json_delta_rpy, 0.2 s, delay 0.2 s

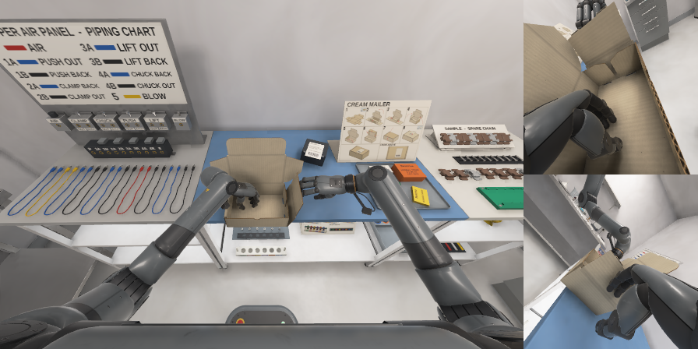R 509 -184 962, 29 41 -87, -1 91 42, 54, tips 17 11 124, 27 82 125, 6 82 125, -16 83 121. L 514 57 879, -5 2 -100, -42 91 4, 26, tips 17 -25 124, 25 -69 125, 6 -67 124, -15 -69 121. Base. Head 0 49. Camera 124 0 1516, 66 0 -75, 0 -100 0

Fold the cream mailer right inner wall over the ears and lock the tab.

{"right": {"position": {"x": -0.4, "y": 25.7, "z": 0.9}, "rotation": {"roll": -3.4, "pitch": -4.2, "yaw": -1.7}, "grip": 0.51, "thumb": {"thumb_x": 0.0, "thumb_y": -5.4, "thumb_z": 0.0}, "index": {"index_x": -0.1, "index_y": 1.9, "index_z": -1.0}, "middle": {"middle_x": 0.0, "middle_y": 1.3, "middle_z": 0.0}}, "left": {"grip": 0.36, "middle": {"middle_x": 0.0, "middle_y": -1.1, "middle_z": 0.1}}}
